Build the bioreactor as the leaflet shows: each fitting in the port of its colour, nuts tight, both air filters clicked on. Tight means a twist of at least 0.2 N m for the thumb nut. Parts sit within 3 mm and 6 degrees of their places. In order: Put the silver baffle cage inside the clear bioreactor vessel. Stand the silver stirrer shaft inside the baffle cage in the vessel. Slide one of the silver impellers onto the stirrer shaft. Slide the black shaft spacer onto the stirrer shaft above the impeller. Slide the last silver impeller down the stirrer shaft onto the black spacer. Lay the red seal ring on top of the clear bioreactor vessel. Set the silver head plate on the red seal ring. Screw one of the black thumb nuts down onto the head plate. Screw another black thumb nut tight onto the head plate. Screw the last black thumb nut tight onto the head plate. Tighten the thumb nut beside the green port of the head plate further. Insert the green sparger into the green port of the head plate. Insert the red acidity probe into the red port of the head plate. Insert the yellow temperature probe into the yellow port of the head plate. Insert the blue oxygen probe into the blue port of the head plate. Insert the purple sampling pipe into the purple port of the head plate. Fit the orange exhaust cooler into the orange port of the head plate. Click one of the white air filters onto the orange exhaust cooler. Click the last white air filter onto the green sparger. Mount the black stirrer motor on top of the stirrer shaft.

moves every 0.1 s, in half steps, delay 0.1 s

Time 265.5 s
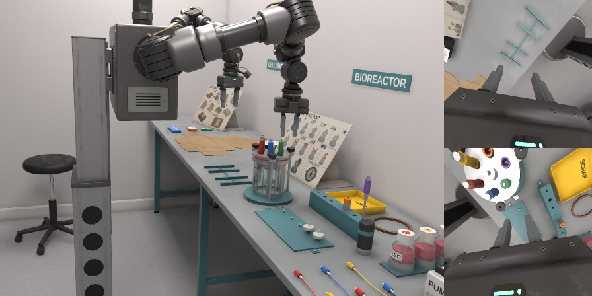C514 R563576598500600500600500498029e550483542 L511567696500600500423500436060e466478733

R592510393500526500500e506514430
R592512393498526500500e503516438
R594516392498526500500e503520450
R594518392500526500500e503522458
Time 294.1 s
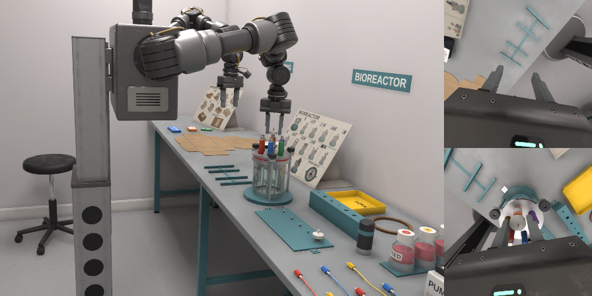C514 R552582635500600500597501478041e541492578 L511567696500600500423500436060e466478733

hold
hold
hold
hold
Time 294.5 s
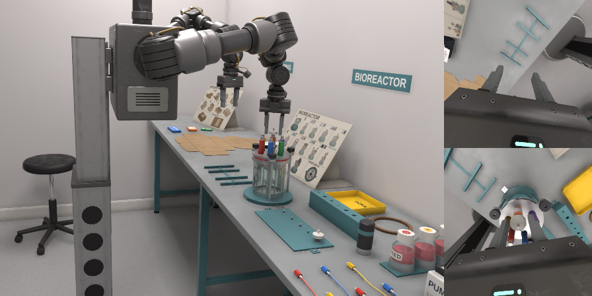C514 R552582635500600500597500478041e542492578 L511567696500600500423500436060e466478733

hold
R500476498e494478499
R500454496
R504444480
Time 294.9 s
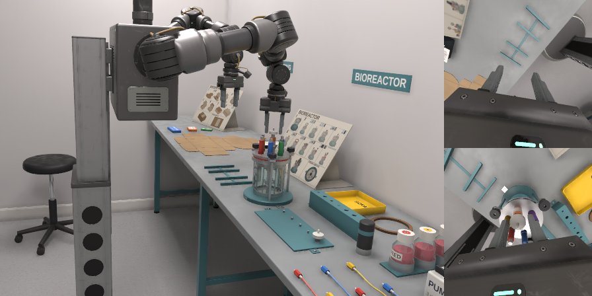C514 R552580635500600500597500478041e541491577 L511567696500600500423500436060e466478733

R509458459
R518482426500502500500
R527508398500504500503
R531530383e542508394
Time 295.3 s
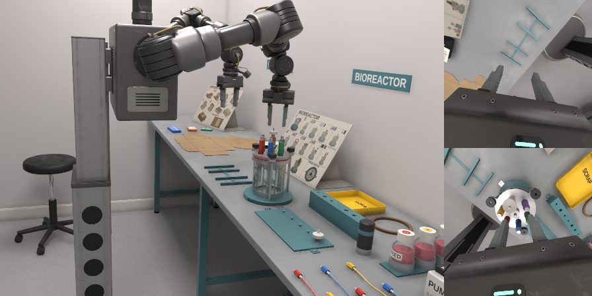C514 R554573626501600500597499477041e543485569 L511567697500600500423500436060e466478733

R530542376e536514391
R527550380500502502500e530520395
R525554382500504502500
R527556382498504500500
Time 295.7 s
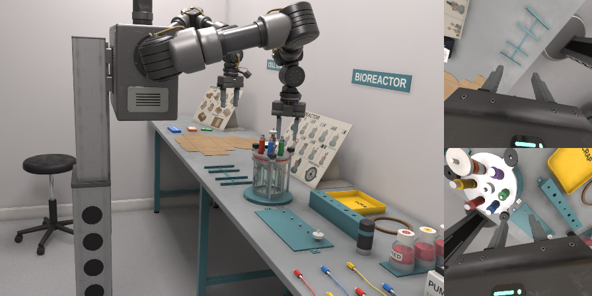C514 R560581602500600501597500475044e551487548 L511567696500600500423500436060e466478733

R527560382
R527564382500502500500
R527564384500504500503
R527566384e498538411
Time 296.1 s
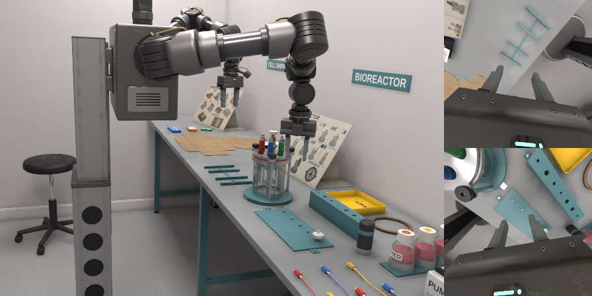C514 R565593579500600500596500473044e554495528 L511567696500600500423500436060e466478733

R526566388500504500500e493536419
R526568388e489538420
R526570390e485548420
R526572392500502500500e481562417
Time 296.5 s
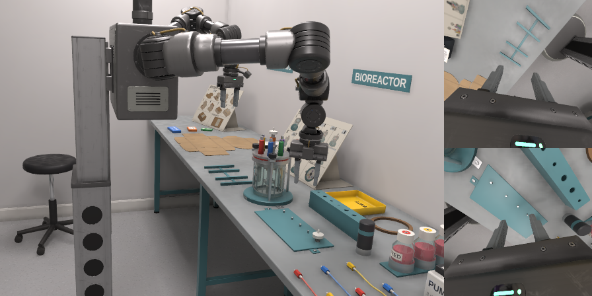C514 R570606557500600500596500471047e552502511 L511567696500600500423500436060e466478733

R525570398e480560429
R522562414e482548446 Le500498500
R515552433498502498500e481546458
R511540453
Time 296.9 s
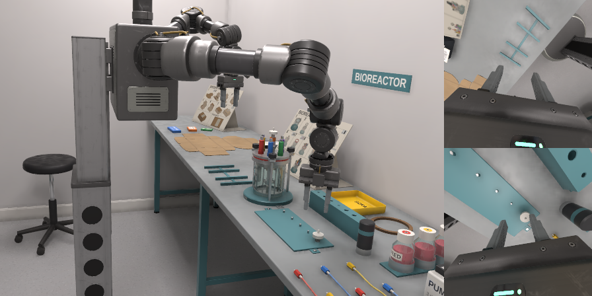C514 R575620538499600500596501470047e549513497 L511567696500600500423500436060e466478733

R507528471
R504520482
R501514492
R500508496
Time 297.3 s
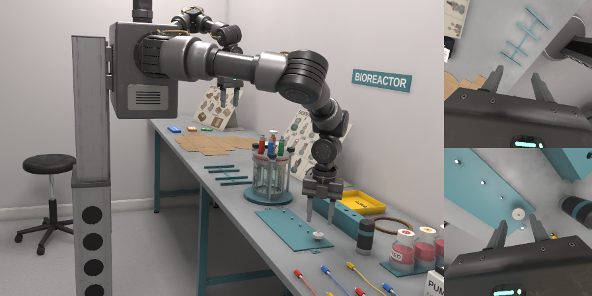C514 R576625533500600500595500470047e547519493 L511567696500600500423500436060e467477733

hold
R500500500
R500500500
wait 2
R500516500
R500532500
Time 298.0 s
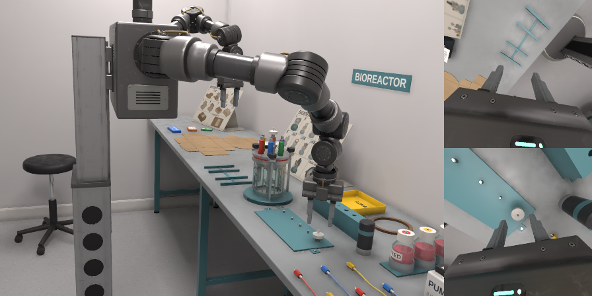C514 R576626532500600500595500470047e547519493 L511567696500600500423500436060e467477733

R498542500
R500542500
R500534500
R500524500
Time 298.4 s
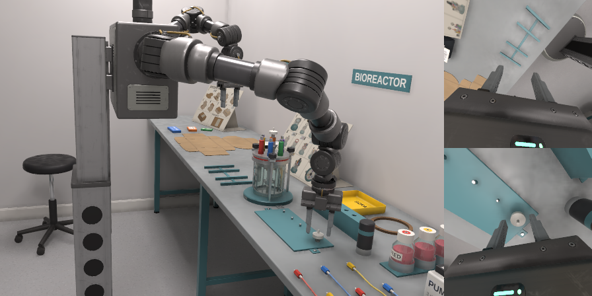C514 R576634532500600500595500470047e547524495 L511567696500600500423500436060e467477733

R500512500
hold
R500500500
R498500500500500500472
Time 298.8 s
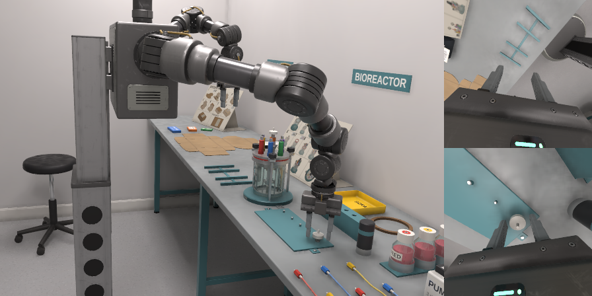C514 R576636532500600500595500470047e547526496 L511567696500600500423500436060e467477733

hold
hold
hold
hold
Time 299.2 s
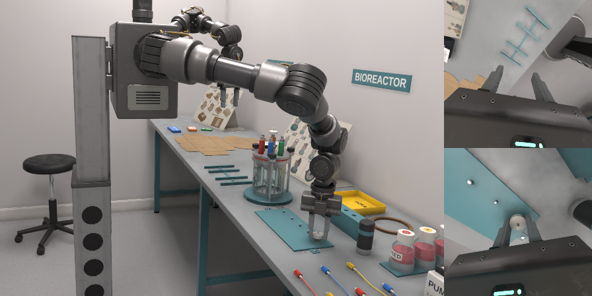C514 R576636532500600500595500470030e547526496 L511567696500600500423500436060e467477733

hold
R500474500
R499446506
R495422530
R486414555e511448513
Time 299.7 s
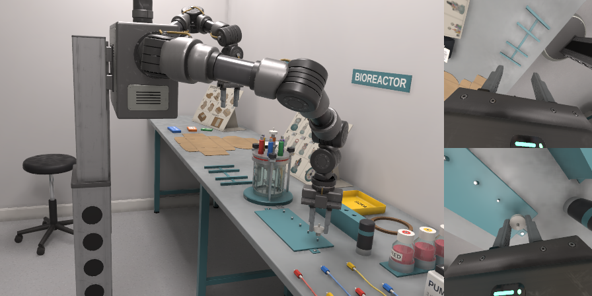C514 R576630533501600500595499469030e547524494 L511567696500600500423500436060e467477733

R481408582e518442536
R477410596500500502500
R478412608
R474420608
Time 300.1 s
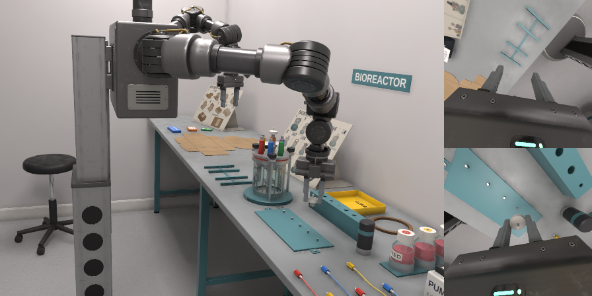C514 R572612549500600500595500470030e549513500 L511567696500600500423500436060e467477733

R474420612
R473420614e516450588
R475424614e511436600
R475426616e505432605
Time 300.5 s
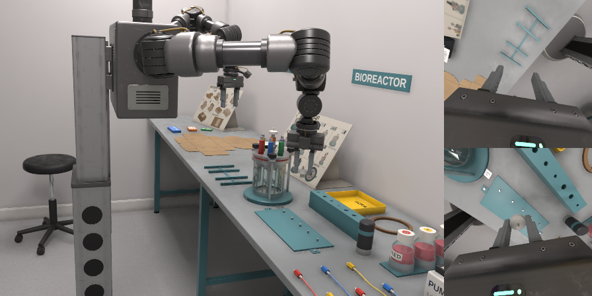C514 R568597571500600500595500469030e553505514 L511567696500600500423500436060e467477733

R473430616e499444602
R473434618e490442608
R473438618e482442611
R473442618e476450610
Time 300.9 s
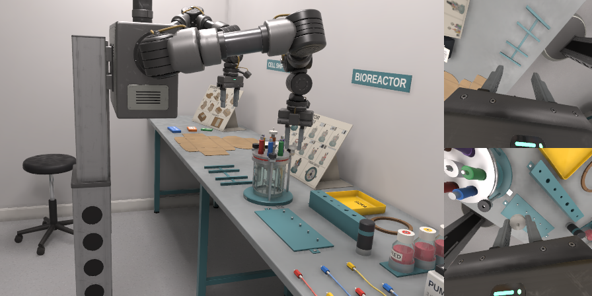C514 R563583593500600500595500469030e554493535 L511567696500600500423500436060e467477733

R474456608e475468600
R478472590
R487490565
R491504541
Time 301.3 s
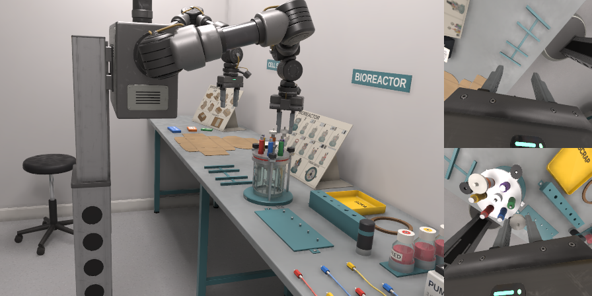C514 R558575614500600500595500469030e549485555 L511567697500600500423500436060e467477733

R496514520
R499514508
R500508502
hold
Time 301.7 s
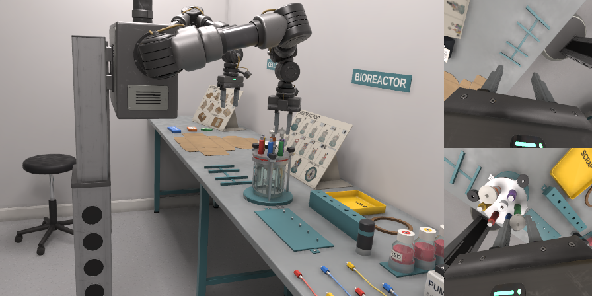C514 R557578618500600500595500469030e548487561 L511567696500600500423500436060e467477733

hold
R500500500
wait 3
R498502500
R500506502
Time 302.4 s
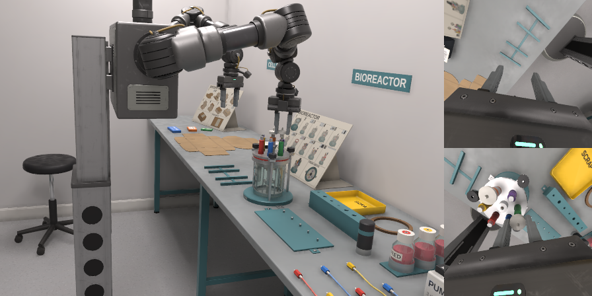C514 R557578618500600500595500469030e548487561 L511567696500600500423500436060e467477733

R500510502
R500512500
R500512500
R500512500
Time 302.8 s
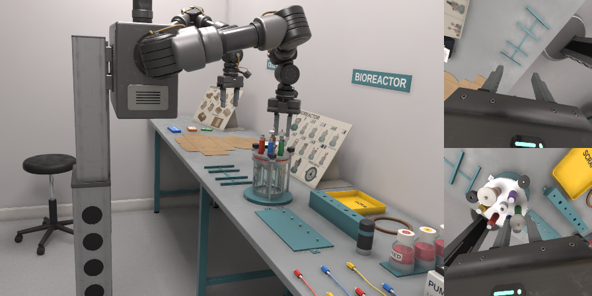C514 R557580618500600500595500470030e548489561 L511567696500600500423500436060e467477733

R500512500
R500512500
R500512500
R498514500
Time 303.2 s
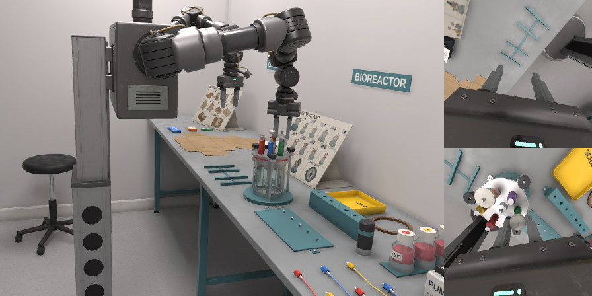C514 R557582618500600500595500469030e548490561 L511567696500600500423500436060e467477733

R498520500
R500524500
R500526500
hold
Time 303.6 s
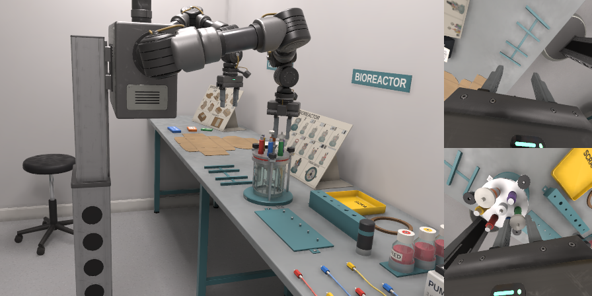C514 R557582618501600500595499469030e548491562 L510567696500600500423500436060e467477733

hold
R500512500
R500504500500500502511
R500502500
hold
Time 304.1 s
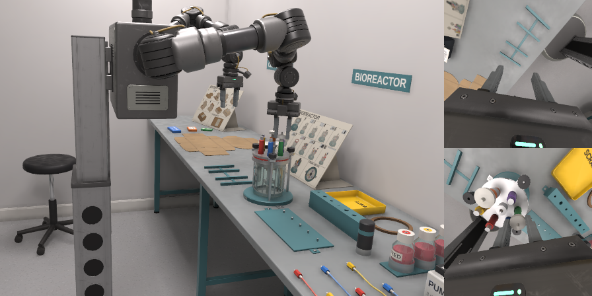C514 R557582618500600500595500469031e548491562 L511567696500600500423500436060e467477733

hold
hold
hold
hold
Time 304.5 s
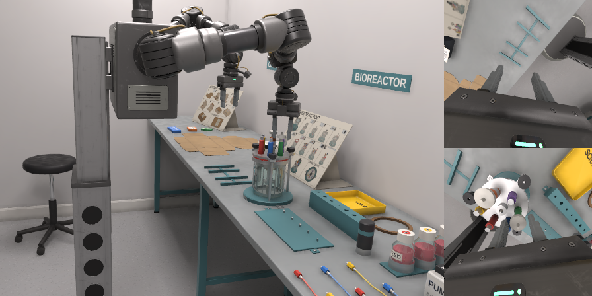C514 R557582618500600500595500469041e548491562 L511567696500600500423500436060e467477733

hold
R500476500
R501452494
R511438477
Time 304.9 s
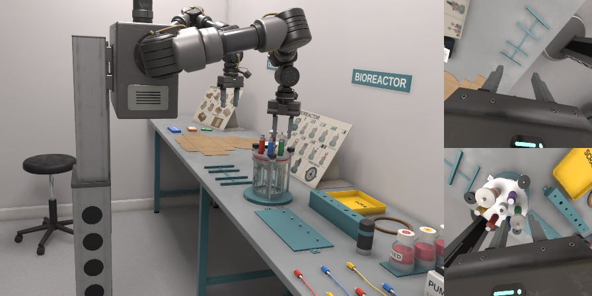C514 R557580618500600500595500469041e548490561 L511567696500600500423500436060e467477733

R523448452500500500503e501458452
R541462418
R554478391500500500503
R562492378
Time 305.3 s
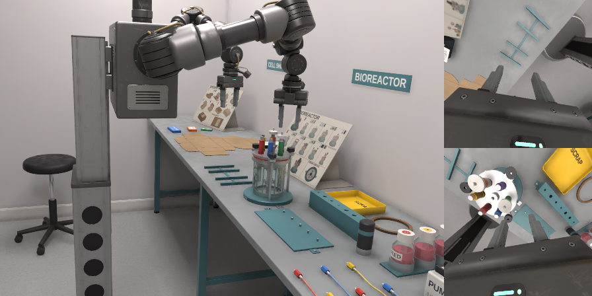C514 R563570607500600500595500469046e549482553 L511567697500600500423500436060e467477733

R564500376500500500503
R561508380e504502406
R559516380e500504411
R559522382e497508417
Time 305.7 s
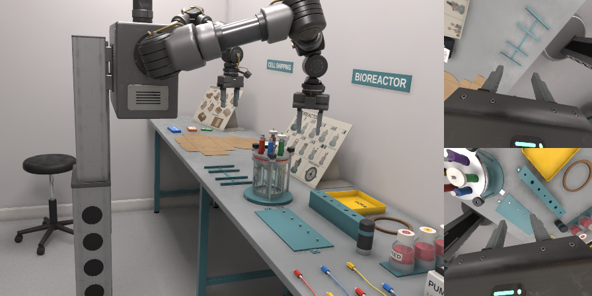C514 R575571583500600500595500469049e551482532 L511567696500600500423500436060e467477733

R562526378500500500504
R561532380
R559538380
R559546384
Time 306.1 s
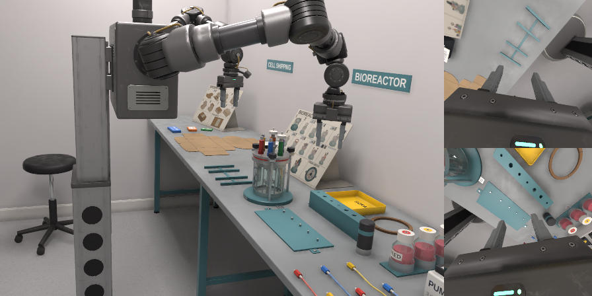C514 R586576560500600501595501470053e550485516 L511567696500600500423500436060e467477733

R559550386498500500504
R554560391
R554568397
R549582405e505576474
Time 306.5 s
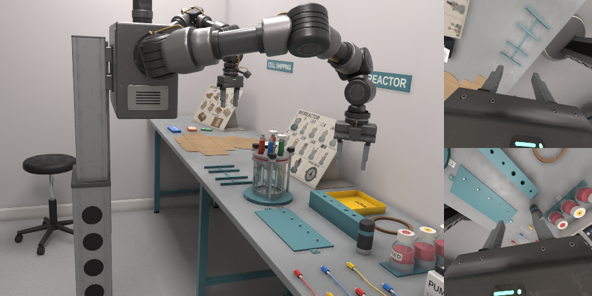C514 R597587538499600500595501470057e550493507 L511567696500600500423500436060e467477733

R543590416
R531590437
R520578462500500498503e506568505
R510560483e502554504
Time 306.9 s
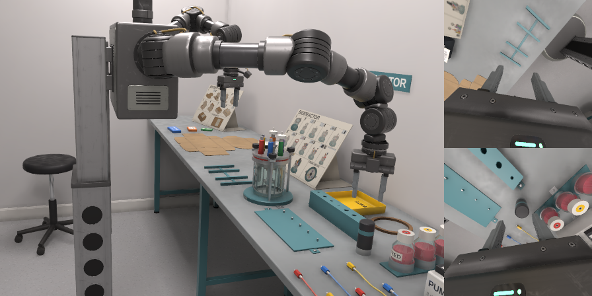C514 R605603523499600500595501470057e551507505 L511567696500600500423500436060e467477733

R503544490e502540502
R502530498e501518508
R500520500e500512504
hold
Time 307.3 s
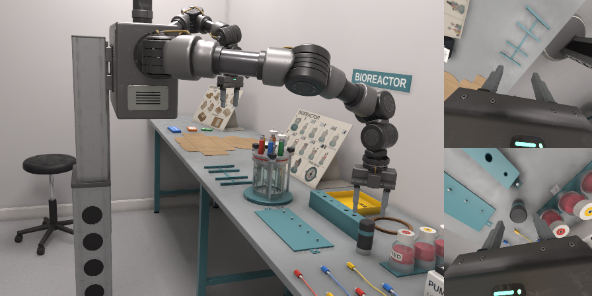C514 R606612521500600500595500470060e552515506 L511567696500600500423500436060e467477733

R500504500
hold
hold
hold
R500520498
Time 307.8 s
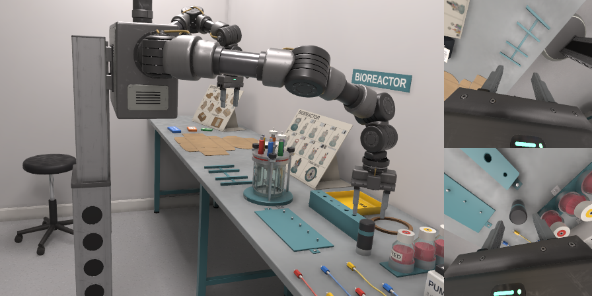C514 R606613521500600500595500469060e552516507 L511567696500600500423500436060e467477733

R500540496
R500546498
R502536500
R500520500
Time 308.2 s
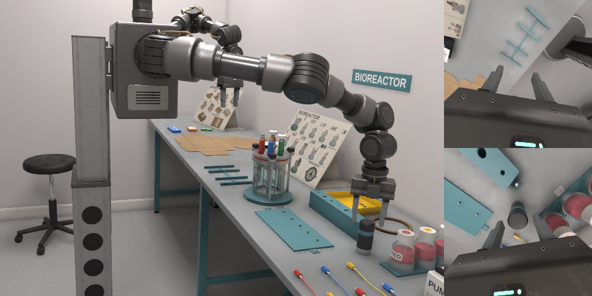C514 R606619520500600500595500469060e552520508 L511567696500600500423500436060e467477733

hold
hold
R500498500500500500470
hold
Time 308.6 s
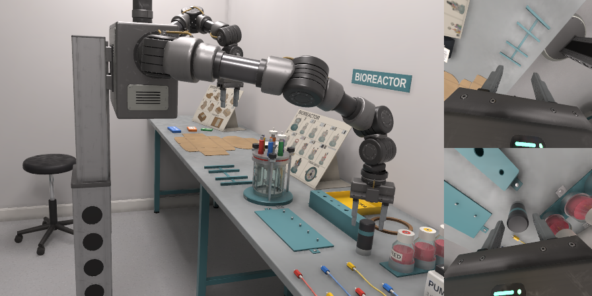C514 R606621520500600500595500469060e552522509 L511567696500600500423500436060e467477733

hold
hold
hold
hold
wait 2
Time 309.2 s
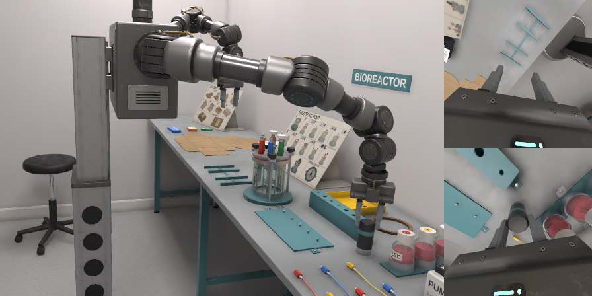C514 R606621520500600500595500470041e552522509 L511567696500600500423500436060e467477733

R500476500
R500446500
R502408502
R498382502
R495364506
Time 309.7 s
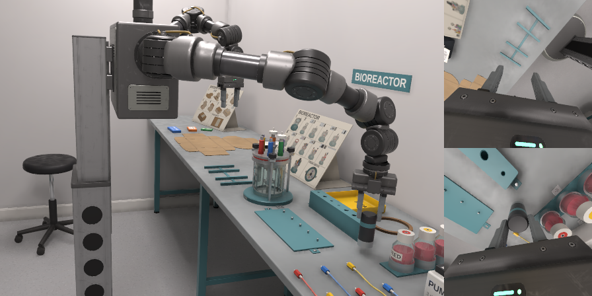C514 R607613520500600500595500470041e552516507 L511567696500600500423500436060e467477733

R490364515e490412483
R480370534e487412489
R470380553e487420494
R460392574500498500500e487420507
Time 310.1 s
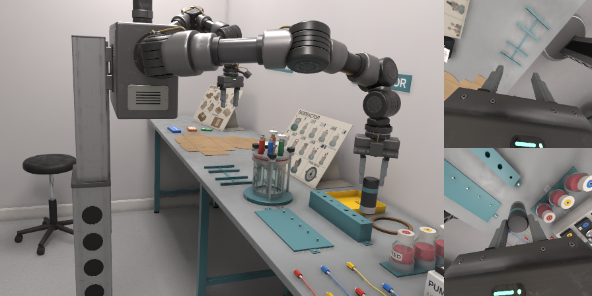C514 R605587523500600500595500469041e550500502 L511567696500600500423500436060e467477733

R452406587e488420519
R445420599500496500500e489424529
R442432604e492438535
R440442610e493442546
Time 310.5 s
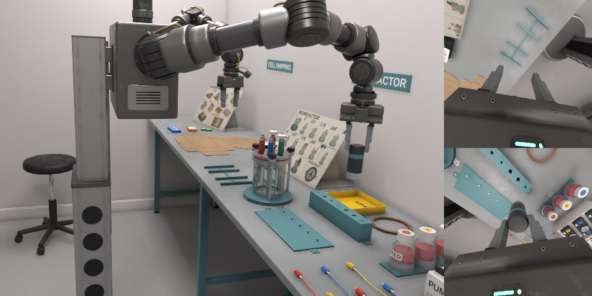C514 R596569539501600500596499471041e547485505 L511567696500600500423500436060e467477733

R438450610500498502500e494450552
R435458614500496502500e496458558
R437464616e495458568
R437468618e492460574
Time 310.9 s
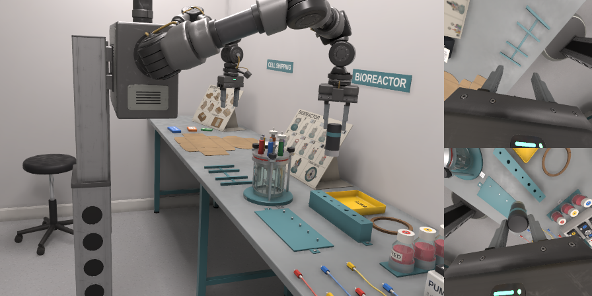C514 R585559560500600500596500472041e546475514 L511567696500600500423500436060e467477733

R435472618500498500500e493468578
R433478617502496500500e495480580
R433482617502496500500e495486584
R435486616500496500500e492490590
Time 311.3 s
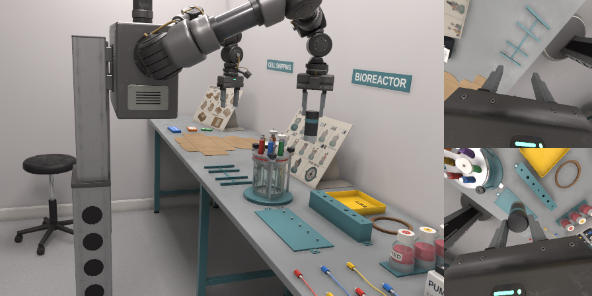C514 R572554583500600500597500474041e545469529 L511567696500600500423500436060e467477733

R435488618e489494597
R437494616500498500500e485496599
R437498614502498500500e481500597
R445500599502496500500e480504586
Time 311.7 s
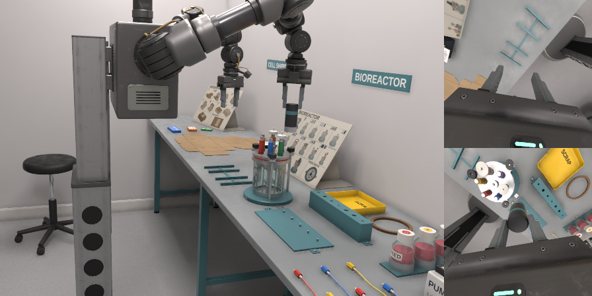C514 R560552605500600499597500476041e543468548 L511567696500600500423500436060e467477733

R455502576e480504568
R470504551
R480506534
R490508519
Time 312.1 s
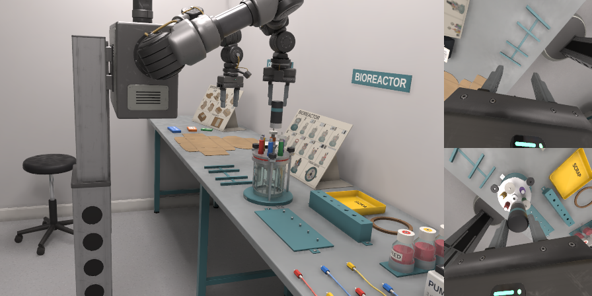C514 R551553622500600500597500477041e539468562 L511567697500600500423500436060e467477733

R495510510
hold
hold
hold
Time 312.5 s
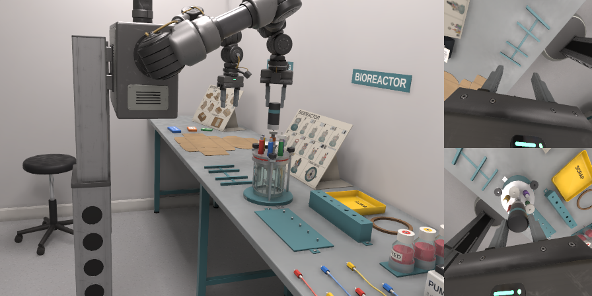C514 R550555625500600500597500477041e539470565 L511567696500600500423500436060e467477733

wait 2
R498516500
R498538500
R498560500
R500566502
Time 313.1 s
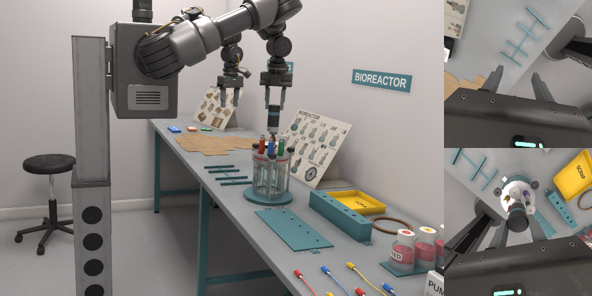C514 R549558625500600500597500477041e540472565 L511567696500600500423500436060e467477733

R500558500
R500544500
R498530500
R498524500
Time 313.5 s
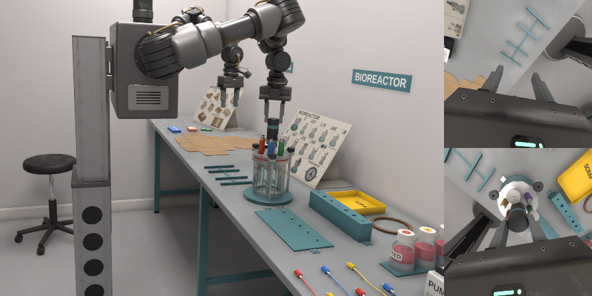C514 R550570625500600500597500477041e543480567 L511567696500600500423500436060e467477733

R498520500
R500520498
R500512498
hold
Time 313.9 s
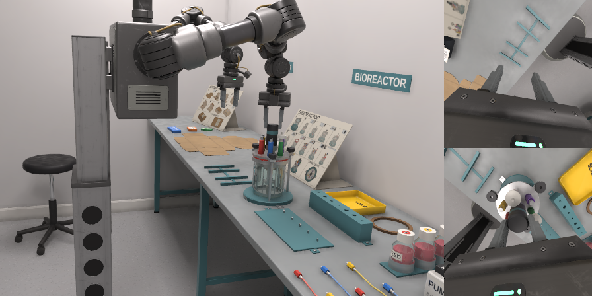C514 R549575625500600500597500477041e544484567 L511567696500600500423500436060e467477733

hold
R498502500500500500511
hold
hold
hold
